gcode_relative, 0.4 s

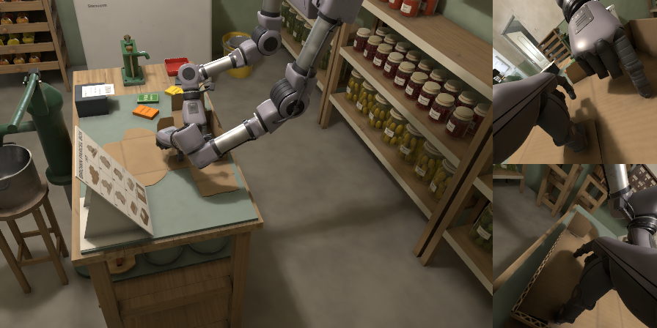R 346 -33 825, 0 2 -100, 4 100 2, 74, tips 15 -15 121, 26 104 125, 5 44 74, -11 40 66, -27 38 60. L 453 25 829, 8 -24 -97, -28 92 -26, 31, tips 16 -15 110, 24 -79 112, 5 -43 75, -11 -40 66, -27 -38 59. Base. Camera 589 1114 1726, -26 -71 -66, -95 30 6

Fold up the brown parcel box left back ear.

T1 G91 G1 X0.0 Y0.0 Z0.0 A0.0 B0.0 C0.0 S58.7
T2 G91 G1 X0.1 Y1.1 Z47.1 A0.0 B0.0 C0.0 S32.6
